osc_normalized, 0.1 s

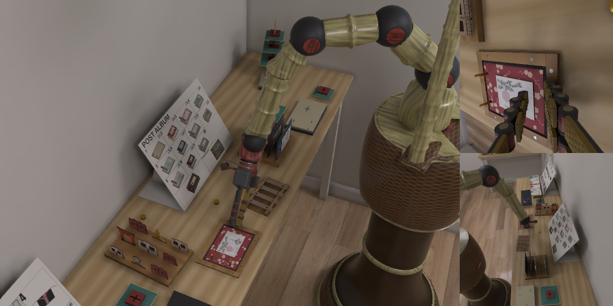R 413 511 38, -15 59 -79, 20 -77 -61, 22. Base. Camera -338 1459 1447, 46 -57 -67, -79 -62 -1

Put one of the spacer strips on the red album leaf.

[-0.008, -0.043, 0.055, -0.048, -0.094, 0.133, 0.27, 0.000, 0.000, 0.000]
